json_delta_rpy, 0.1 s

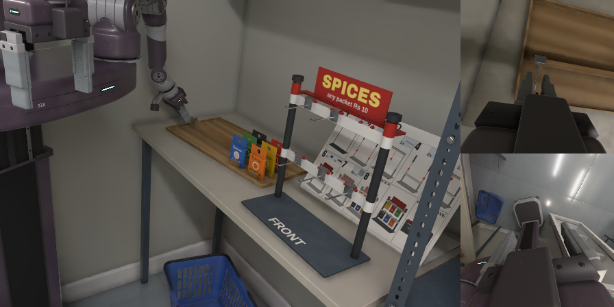R 296 -185 419, 1 1 -100, 0 -100 -1, 94. L -56 692 60, 20 51 -84, 93 -36 1, 22. Base. Camera 767 -573 601, -40 82 -41, 88 47 10

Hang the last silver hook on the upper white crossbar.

{"left": {"position": {"x": 1.4, "y": 4.5, "z": -6.9}}}
